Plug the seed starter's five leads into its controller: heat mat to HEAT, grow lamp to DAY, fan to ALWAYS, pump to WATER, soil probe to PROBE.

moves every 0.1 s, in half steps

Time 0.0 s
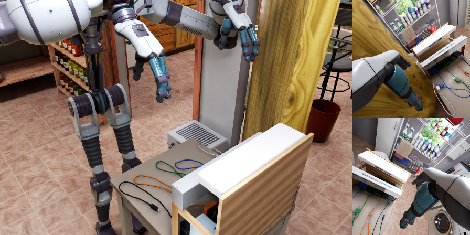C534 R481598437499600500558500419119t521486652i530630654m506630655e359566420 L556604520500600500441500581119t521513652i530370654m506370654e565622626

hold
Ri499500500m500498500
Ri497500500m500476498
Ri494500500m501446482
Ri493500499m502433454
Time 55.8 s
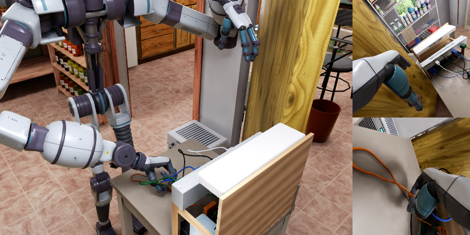C534 R495717459547581465564495577001t523543633i527572635m509556579e361616427 L556604519500600500441500581119t521513652i530370654m506370654e565622626

R473482544502502501500
R466474562500504500500e452532518
R462462578500506500500
R470452588500508500500
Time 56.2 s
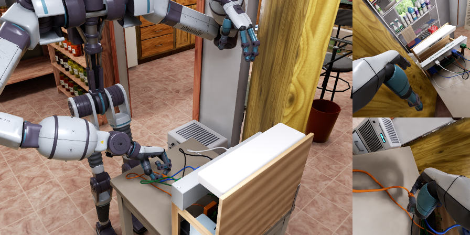C534 R488713470546581465566495575001t523543633i527572635m509556579e352621431 L556604519500600500441500581119t521513652i530370654m506370654e565622626

R492438591500508500500
R515434589500508500500
R540430577500508500500
R556428567500508500500
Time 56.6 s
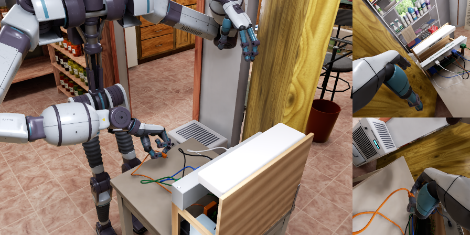C534 R490700488544582462570496571001t523543633i527572635m509556579e353630435 L556604520500600500441500581119t521513652i530370654m506370654e565622626

R571426559500508500500e591520501
R576428556500506500500e601514500
R581432547500506500500e607508502
R585438538501508498500e610506504
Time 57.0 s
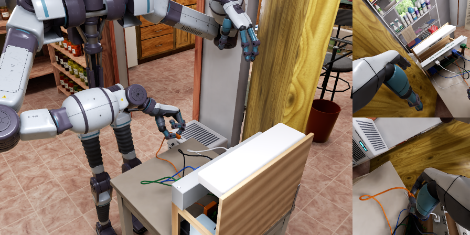C534 R505685499542582460573496568001t523543633i527572635m509556579e373633435 L556604519500600500441500581119t521513652i530370654m506370654e565622626

R596444521499508497500e612498505
R603454504500508500500e607492509
R608468483500506500500e597486510
R608482469500506500500e583482510
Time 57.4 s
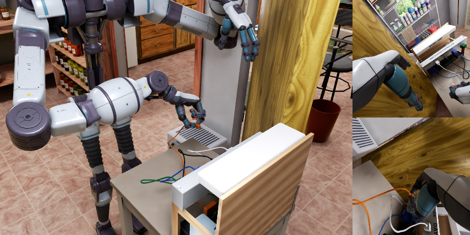C534 R525675500539582458577496563001t523543633i527572635m509556579e395632436 L556604520501600500441500581119t521513652i530370654m506370654e565622626

R605492457501506498500e573482510
R600494451499506497500
R587500450498506499500
R574504451500504500500
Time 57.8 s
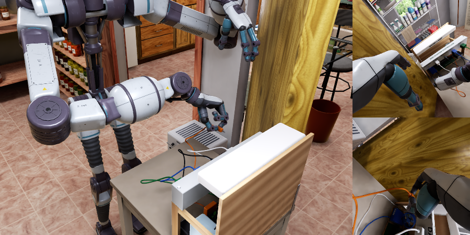C534 R545674491538581456580496560001t523543633i527572635m509556579e409628439 L556604519500600500441500581119t521513652i530370654m506370654e565622626

R561504449
R553504449
R546508449
R541508453
